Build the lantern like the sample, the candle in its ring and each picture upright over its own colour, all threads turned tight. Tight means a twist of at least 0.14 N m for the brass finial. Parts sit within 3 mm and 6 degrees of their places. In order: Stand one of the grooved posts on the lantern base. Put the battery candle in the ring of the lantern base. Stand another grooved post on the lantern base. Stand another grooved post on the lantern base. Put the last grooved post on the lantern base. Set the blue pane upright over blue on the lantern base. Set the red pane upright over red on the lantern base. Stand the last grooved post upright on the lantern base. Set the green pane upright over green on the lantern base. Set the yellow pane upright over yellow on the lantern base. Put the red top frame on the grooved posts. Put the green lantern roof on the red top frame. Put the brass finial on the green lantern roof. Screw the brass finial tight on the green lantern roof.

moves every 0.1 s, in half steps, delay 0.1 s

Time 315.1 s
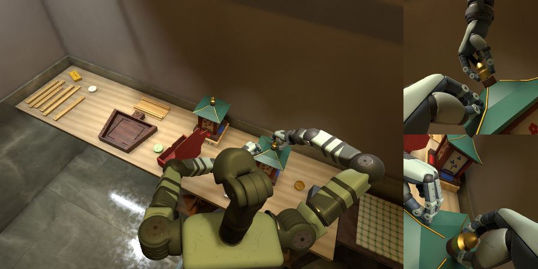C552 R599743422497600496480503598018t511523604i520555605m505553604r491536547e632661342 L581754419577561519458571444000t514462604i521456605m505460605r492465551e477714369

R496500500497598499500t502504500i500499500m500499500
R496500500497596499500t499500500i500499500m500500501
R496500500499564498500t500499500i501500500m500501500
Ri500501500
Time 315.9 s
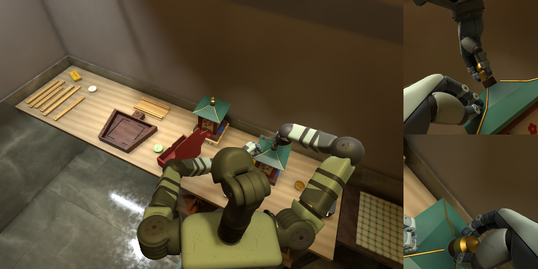C552 R599743422498600497537504593024t510520605i520557605m505556605r491536547e620655351 L582754418577561519458571444000t514462604i521456605m505460606r492465551e477714369

R497498499503400501500i500501500m500503500r500499501
R496498500503402501500t501500500i500501500r500499504
R497500499503402501500m500502500r500498505
R497500499503402501500t501501500
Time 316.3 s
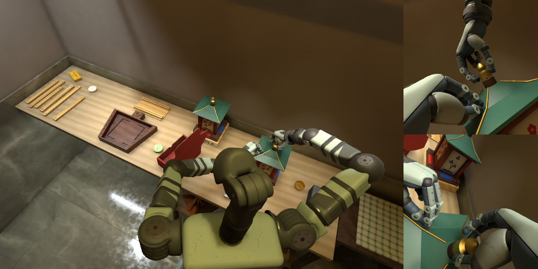C552 R598743422497600496463502593031t511517605i521559605m505560605r491536548e632662342 L582754418577561519458571444000t514462604i521456605m506459606r492465551e478714369

R499500498503402503500r500499503
R499498496503402503500
R496500495503402503500
R496500495503402501500t500502499
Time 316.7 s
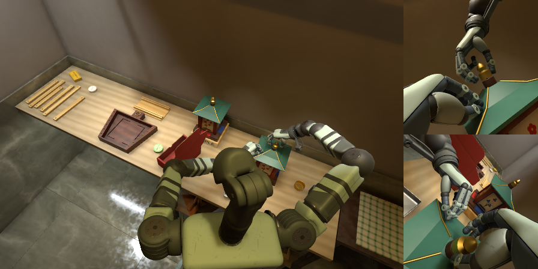C552 R599743422498600497410499543032t512516605i521560605m505561605r491534553e627664350 L582754418577561519458571444000t514462604i521456605m506459606r492465551e477714369

R498500494501402502500
R498500494501402502500
R498500494501404504500
R498498494501404504500i499500500r500500503
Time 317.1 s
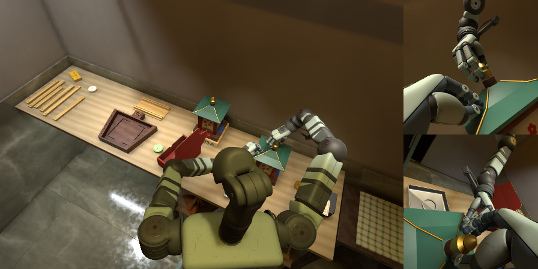C552 R598743422498600497408497460030t513518604i521560605m505561605r491534553e610673368 L582754418577561519458571444000t514462604i521456605m506459606r492465551e477714369

R500498494503404501500t500503501i499496501m500497501e432554545
R500498494503406501500m500496501
R498498494501436502500t500504500i500495500
R499500496500478500500t500505500m500496500
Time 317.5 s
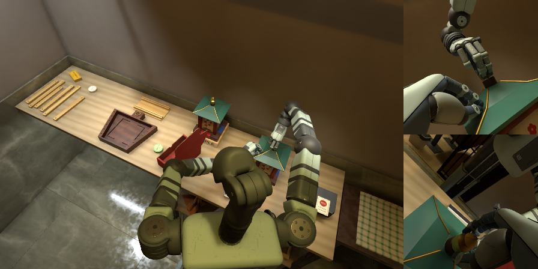C552 R598743421498600497451496413027t513519604i520558606m505559605r491534556e600680374 L582754418577561519458571444000t514462604i521456605m506459606r492465551e477714369

R500498496499530498500t500505499i500496499m500497499r500500499
R499498496499574498500t501511497i499493498m500495498r500500498
R499498496499596498500t502516495i499490497m500493497
R497496497497598497500m500495498r500500498
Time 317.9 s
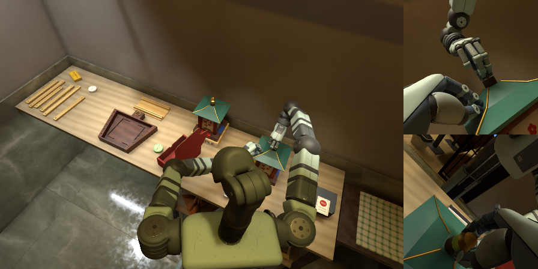C552 R598743422498600497437496422020t511522604i520555605m505555605r491534555e603679373 L582754418577561519458571444000t514462604i521456605m506459606r492465551e478714369

R497496497497598497500t504515496i499490498m500496499r500500498
R495496498497598499500t504514496r500500498
R495496498499596498500t504513497i498491498m500497499r500500498
R495496498499596496500t505511498i498494498m500499500r500500498e563478436
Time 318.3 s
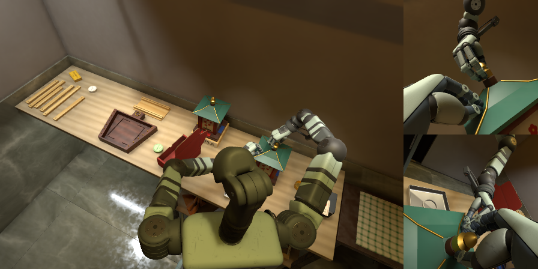C552 R599743422498600497401497487018t511523604i521554606m505552604r491534553e617668361 L582754418577561519458571444000t514462604i521456605m505460605r492465551e477714369

R495496498497598499500t505508498i498495498m500501500r500500498
R496498500497598499500t505507499i499497499m500502501r500500498
R496498500499596496500t505506499i499498500m500503501r500501498
R496496500499596496500t504506499m500502500
